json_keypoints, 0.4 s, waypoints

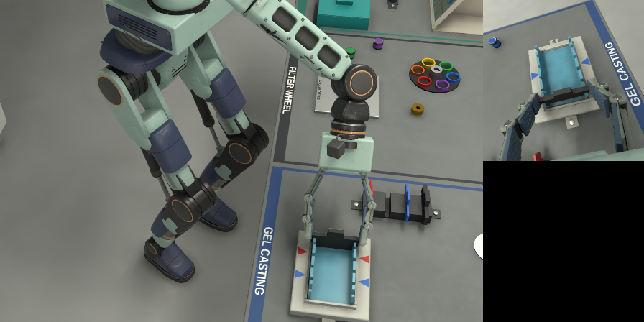R 634 -302 859, 27 -56 -78, -90 -45 0, 87. Base. Camera 914 -1009 1850, -39 56 -73, 82 57 0
{"arm": {"points": [600.8, -234.9, 953.3, 681.5, -277.9, 859.0, 585.8, -325.5, 859.4]}, "base": [0.0, 0.0, 0.000]}

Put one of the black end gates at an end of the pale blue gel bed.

{"arm": {"points": [599.8, -235.2, 951.6, 689.7, -272.9, 856.7, 575.0, -330.0, 857.2]}}
